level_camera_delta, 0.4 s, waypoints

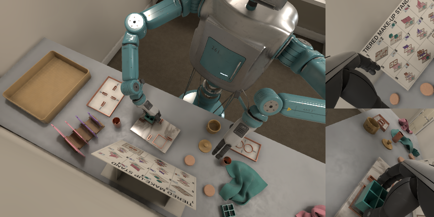R -5 955 426, 0 100 0, 83 0 -56, 45, tips 15 16 124, 24 76 125, 7 76 125. L 272 710 215, 0 100 0, 63 0 78, 96, tips 15 12 123, 23 -106 124, 6 -106 125. Base. Camera 1009, 5 90 44, 100 -6 0

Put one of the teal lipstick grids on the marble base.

R500505500501500501485t501516498i499492499m500492498
